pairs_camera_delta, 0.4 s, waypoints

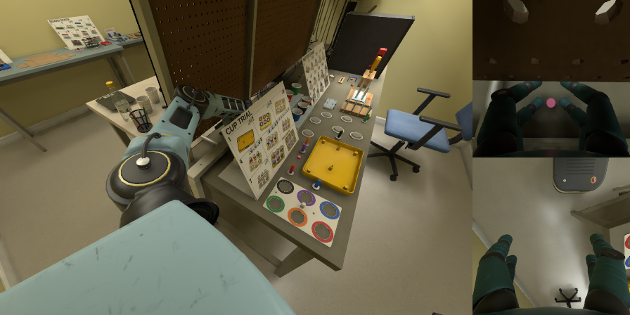R 403 347 257, 0 67 74, -57 -61 55, 112, tips 19 -66 131, 19 66 131, -19 66 131, -19 -66 131. L -80 -156 865, -55 20 81, 57 -61 55, 26, tips 19 21 131, 19 -21 131, -19 -20 131, -19 21 131. Base. Head 55 48. Camera 566, 0 -67 -74

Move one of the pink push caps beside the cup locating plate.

R: position x=+0 y=+0 z=+0 | L: position x=+0 y=+1 z=+2 grip=-14 thumb thumb_x=+0 thumb_y=-8 thumb_z=+0 index index_x=+0 index_y=+7 index_z=+0 middle middle_x=+0 middle_y=+7 middle_z=+0 ring ring_x=+0 ring_y=-8 ring_z=+0 | base forward=+0 left=+0 turn_left=+0.0 | head pan=-0.1 tilt=+0.0
